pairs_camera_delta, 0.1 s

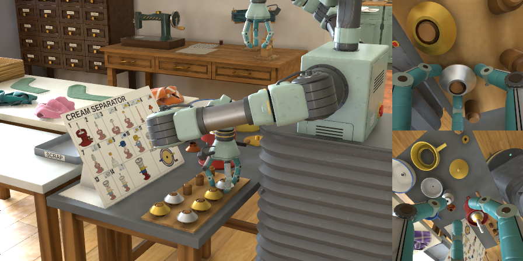R 226 -323 1899, 0 95 32, -1 32 -95, 39, tips 0 -28 146, 24 14 146, -24 14 146. L 87 165 1577, 1 95 32, -93 -11 34, 58, tips 0 37 147, 31 -18 146, -33 -19 147. Base. Camera 675, 0 -95 -32

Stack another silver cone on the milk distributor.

R: position x=+0 y=+0 z=+0 grip=+1 thumb thumb_x=+0 thumb_y=+0 thumb_z=+0 index index_x=+1 index_y=+0 index_z=+0 middle middle_x=+0 middle_y=+0 middle_z=+0 | L: position x=+0 y=+0 z=+0 grip=-8 thumb thumb_x=+0 thumb_y=-5 thumb_z=+0 index index_x=-3 index_y=+2 index_z=+0 middle middle_x=+5 middle_y=+2 middle_z=+0 | base forward=+0 left=+0 turn_left=+0.0
